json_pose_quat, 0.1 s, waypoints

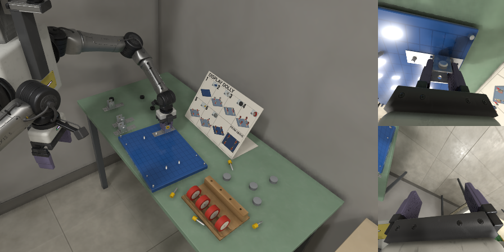R 311 -323 473, 0 0 -100, 0 -100 0, 94. L 503 334 59, 0 0 -100, 78 63 0, 34. Base. Camera 710 -853 1052, -5 77 -63, 99 12 6
{"right": {"position": [0.311, -0.323, 0.473], "rotation": [0.001, 1.000, 0.001, 0.000], "gripper": 0.094}, "left": {"position": [0.503, 0.334, 0.059], "rotation": [0.002, 0.432, 0.902, -0.001], "gripper": 0.034}, "base": [0.000, 0.000, 0.000]}

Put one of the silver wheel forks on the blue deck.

{"left": {"position": [0.503, 0.334, 0.058], "rotation": [0.000, 0.430, 0.903, 0.001], "gripper": 0.048}}
